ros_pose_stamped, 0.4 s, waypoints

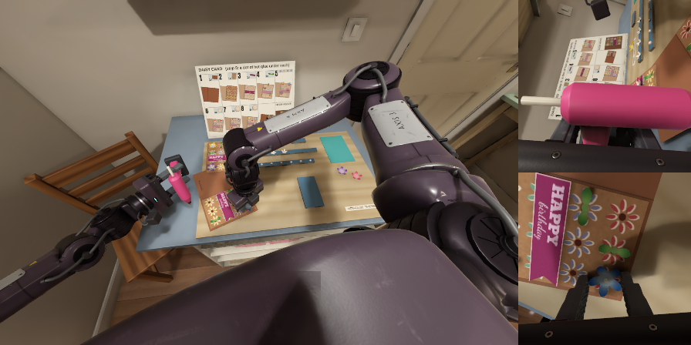R 374 -88 27, 1 0 -100, 36 -93 0, 38. L 503 79 144, 52 -84 -12, -21 0 -98, 48. Base. Head -23 55. Camera 122 -26 597, 53 -22 -82, -38 -92 0
right_pose: {position: {x: 0.3744, y: -0.0882, z: 0.0274}, orientation: {x: -0.983, y: -0.183, z: -0.003, w: 0.001}}
right_gripper: {position: 0.0381}
left_pose: {position: {x: 0.5029, y: 0.0787, z: 0.1438}, orientation: {x: -0.269, y: 0.697, z: -0.653, w: 0.125}}
left_gripper: {position: 0.0476}
base: {forward: 0.0000, left: 0.0000, turn_left: 0.000}
head: {pan: -0.395, tilt: 0.959}

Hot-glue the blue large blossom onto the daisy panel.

right_pose: {position: {x: 0.3742, y: -0.0880, z: 0.0267}, orientation: {x: -0.983, y: -0.183, z: -0.003, w: 0.002}}
right_gripper: {position: 0.0531}
left_pose: {position: {x: 0.5025, y: 0.0786, z: 0.1445}, orientation: {x: -0.268, y: 0.697, z: -0.653, w: 0.125}}
left_gripper: {position: 0.0470}
base: {forward: -0.0001, left: -0.0002, turn_left: 0.000}
